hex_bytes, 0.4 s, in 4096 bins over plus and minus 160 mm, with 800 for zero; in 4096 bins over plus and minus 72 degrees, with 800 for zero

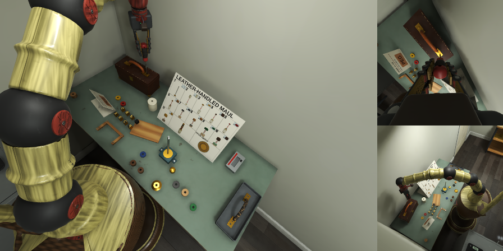R -160 591 766, 0 100 0, 93 0 37, 31. Base. Camera 886, 10 87 49, 99 -12 0

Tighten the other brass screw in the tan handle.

7F8818801806808D35D67800800800
